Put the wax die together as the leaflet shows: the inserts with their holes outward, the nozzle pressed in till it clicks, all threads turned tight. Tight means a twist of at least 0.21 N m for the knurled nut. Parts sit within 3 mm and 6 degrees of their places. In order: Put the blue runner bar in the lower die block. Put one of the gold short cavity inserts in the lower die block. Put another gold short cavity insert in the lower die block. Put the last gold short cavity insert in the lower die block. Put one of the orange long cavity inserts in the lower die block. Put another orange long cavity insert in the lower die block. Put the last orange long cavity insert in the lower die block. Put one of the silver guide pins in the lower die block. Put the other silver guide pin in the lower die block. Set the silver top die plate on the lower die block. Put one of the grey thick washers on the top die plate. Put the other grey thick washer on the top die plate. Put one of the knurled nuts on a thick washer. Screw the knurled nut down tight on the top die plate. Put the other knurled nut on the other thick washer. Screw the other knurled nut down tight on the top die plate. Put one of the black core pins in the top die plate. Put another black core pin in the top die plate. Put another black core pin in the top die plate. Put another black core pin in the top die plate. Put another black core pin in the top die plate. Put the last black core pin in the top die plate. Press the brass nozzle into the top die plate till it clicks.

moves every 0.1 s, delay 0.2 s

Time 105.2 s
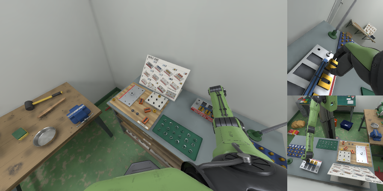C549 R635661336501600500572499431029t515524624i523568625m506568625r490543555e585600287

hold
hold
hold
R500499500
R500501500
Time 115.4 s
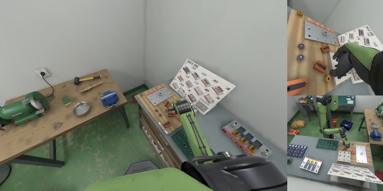C549 R556651343519598499513498599039t515520624i523574625m507574625r490540566e566627252

R492525501500498503500
R495522500t500499500
R498515500500499501500
R500507500
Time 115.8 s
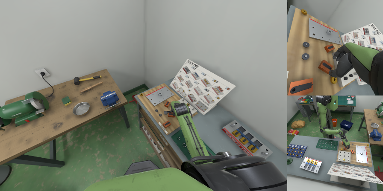C549 R553661343515599499510499599043t515518624i524576625m507576625r490540566e562629249

R499503500
hold
hold
R500502500
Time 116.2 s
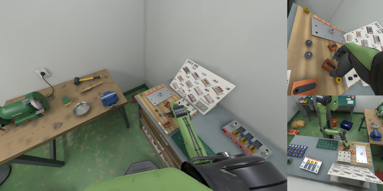C549 R552664343515599499510500600043t515518624i524576625m507576625r490540566e562629249

R499505500500500500500
R499510500
R499512500500500501500
R500511500
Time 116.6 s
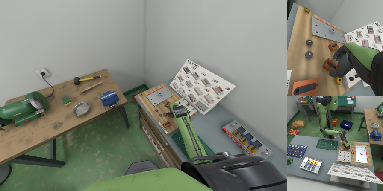C549 R552666343514599499509500600043t515518624i524576625m507576625r490540566e561629249

R500507500
hold
hold
hold
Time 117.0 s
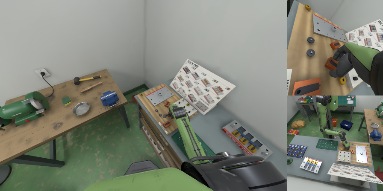C549 R552669343513599499509500600043t515518624i524576625m507576625r490540566e561629248

Rt500505500i500495500m500495500
hold
Rt500505500i500495500m500495500
Rt500505500i500495500m500495500
Rt500504500i500495500m500495500
Rt500499500i500495500m500495500
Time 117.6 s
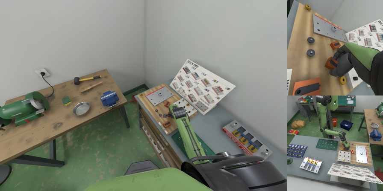C549 R552669343513599499509500600033t515523625i524570625m507570625r490540566e561629248

Rt500507498i500497499m500497499
Rt501515496i499495498m499495497r500500497
Rt502523494i499493498m499493497
Ri499492498m499492497r500500497
Ri499491498m500491497r500500497
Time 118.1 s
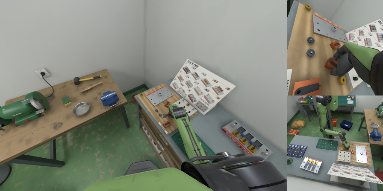C549 R552669343513599499509500600030t515524624i524568625m506568625r490540564e561629248

Ri499490498
Rr500500497
Rr500501497
hold
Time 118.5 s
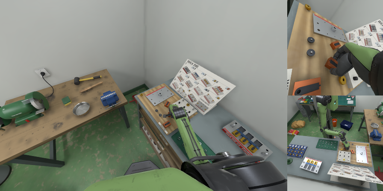C549 R552669343513599499509500600029t515525624i524568625m506569625r490540561e561629248

R499497500
R499491500r500501498
R499484500500502500500
R499477500501504501500
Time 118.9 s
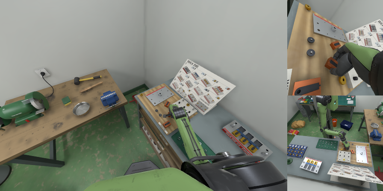C549 R552669343513599499509500600029t515525624i524568626m507569625r490541558e561629248

R499473500501507503500t501519495i499490497r500501499
R499472500501509504500
R500474501500507502500
R500479500499501498500
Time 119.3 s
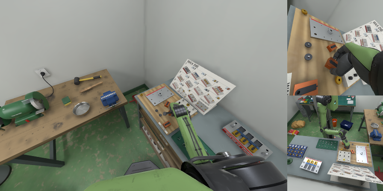C549 R552660343511599499516499599029t515525624i524568625m507569625r490542556e562629250

R500485500499496496500
R500492499499495496500
R500496499499496497500
hold
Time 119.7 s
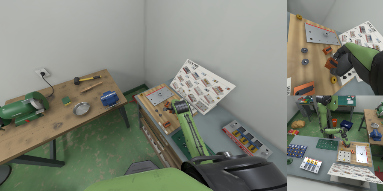C549 R552652343513599498517499599029t515525624i524568625m507569625r490543556e563628253

hold
hold
hold
B500500499
B500500490
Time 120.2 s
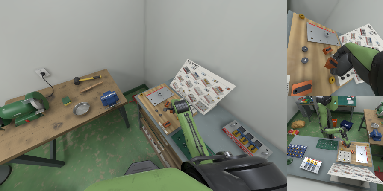C549 R552652343515599498515500599029t515525624i524568625m507569625r490543556e563628253

B500500474
B500500454
R501499499 B500500440
R502499499 B500500434
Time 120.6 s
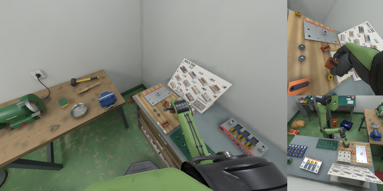C549 R552652343515599498515500599029t515525624i524568625m507569625r490543556e563628253

R501499499 B500500436
B500500445
B500500460
B500500479
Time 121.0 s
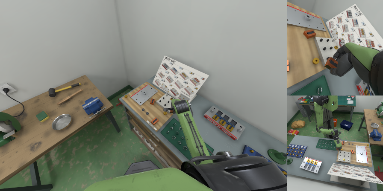C549 R552652343515599498515500599029t515525624i524568625m507569625r490543556e563628253

R498498500
R498498501
hold
R500499500t503520495
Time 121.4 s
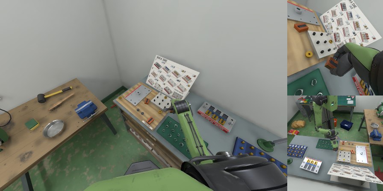C549 R552652343515599498515500599029t515525624i524568625m507569625r490543556e563628253

hold
hold
hold
R505498502503501500500
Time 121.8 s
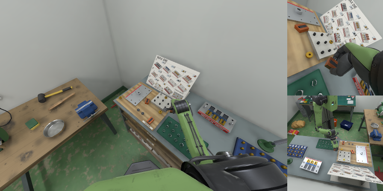C549 R552652343515599498515500599029t516525624i524568625m507569625r490543556e563628253

R512497504507502500500
R520495506511502500500
R525493507514501500500
R527490508517499500500
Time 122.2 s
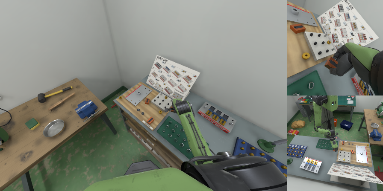C549 R557651345515599506517491598029t516525624i524568625m507568625r490543556e568626250

R529487508519497501500
R529484508519494501500t501519494
R528482508517490501500
R527481508514487501500
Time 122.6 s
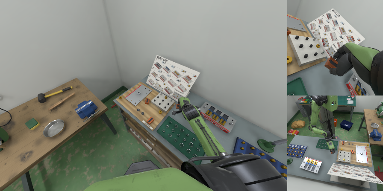C549 R568647349514594531513468594029t516525624i524568625m507568625r490543556e586617242

R527482508511485501500
R527482508507483500500
R527481508504481499500
R527480508501480498500
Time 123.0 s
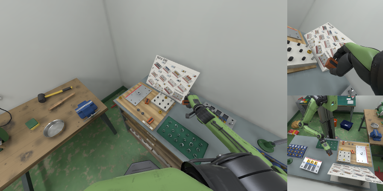C549 R579639353505588547495453588029t516524624i524568625m507568625r490543556e607595241

R528479508499480497500
R529478508496481496500
R530476508494482496500
R531473508492483496500
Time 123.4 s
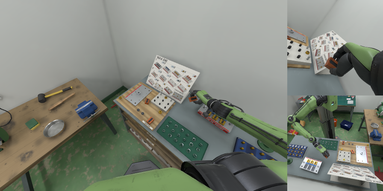C549 R591632356495589546469455584029t516524624i524568625m507568625r490543556e618568250

R532469508491484495500
R532467507490485495500
R532464505489487495500
R535462503489489495500
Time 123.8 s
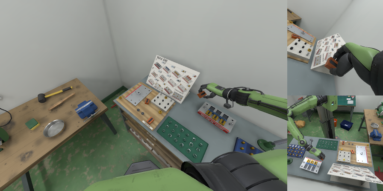C549 R604620358491594533448467579029t516524624i524568625m507568625r490543556e618545263

R537460501489491495500
R540461499490493495500t500520495
R540459497492495494500
R539460496493497493500
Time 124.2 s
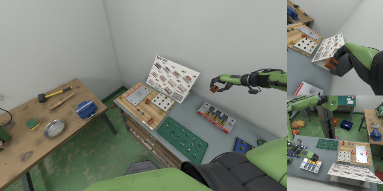C549 R619606358494598517436483575029t516524624i524568625m507568625r490543556e612533274

R537460496495499493500
R531465496497500493500
R524470496498500494500
R516477496498500495500
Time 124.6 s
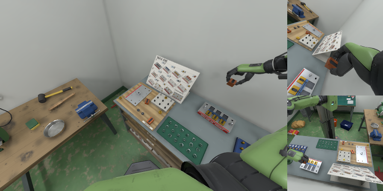C549 R634590356503599510433494574029t515524624i524568625m507568625r490543556e608529281

R511483497499500497500
R505491498
R501496499500500499500
hold
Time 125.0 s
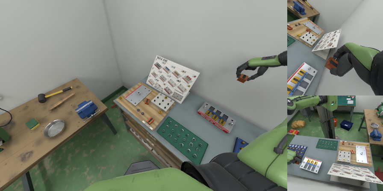C549 R640583355507599508433499574029t515524624i524568625m507568625r490543556e607528283

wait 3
Rt502520495
hold
hold
R499499500e499503501
R499502500e499506500
R499507499e500509500
